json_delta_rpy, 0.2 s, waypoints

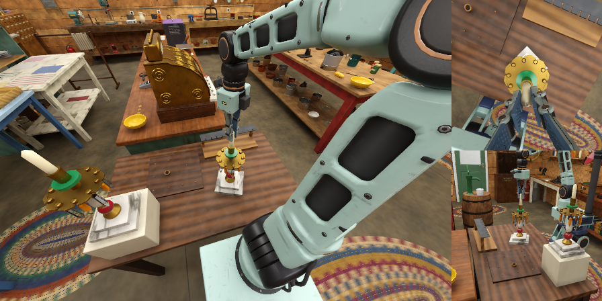R 406 -24 1142, 0 0 -100, 61 -79 0, 17. Base. Camera -3 114 1523, 65 -18 -74, -27 -96 0

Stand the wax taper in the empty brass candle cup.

{"arm": {"position": {"x": 0.0, "y": 0.1, "z": -8.3}, "rotation": {"roll": 0.1, "pitch": 0.0, "yaw": 0.0}, "grip": 0.07}}
